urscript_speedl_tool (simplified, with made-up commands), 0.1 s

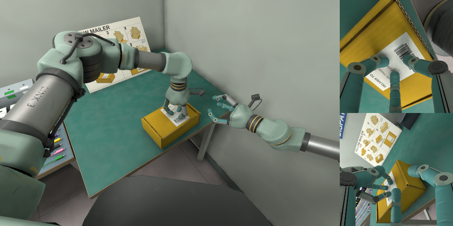R 184 483 448, -62 24 75, 15 97 -19, 45, tips 0 -30 146, 26 15 146, -27 15 147. L 31 536 451, 1 100 0, 52 0 -85, 27, tips 0 21 148, 16 -13 147, -17 -13 147. Base. Head 7 50. Camera 1423, 0 77 64, 100 0 0

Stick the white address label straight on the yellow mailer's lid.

right: speedl(in_tool([0.001, 0.000, 0.004, 0.00, 0.00, 0.00]), a=5)
right: rq_move(174)
right: set_thumb([0.000, 0.000, 0.000])
right: set_index([0.000, 0.000, 0.000])
right: set_middle([0.000, 0.000, 0.000])
left: speedl(in_tool([0.006, 0.047, 0.000, 0.03, 0.00, 0.03]), a=5)
left: rq_move(201)
left: set_thumb([0.000, 0.000, 0.000])
left: set_index([0.000, 0.000, 0.000])
left: set_middle([0.003, 0.011, -0.002])
set_base([0.000, 0.000, 0.00])
set_head([0.00, 0.00])
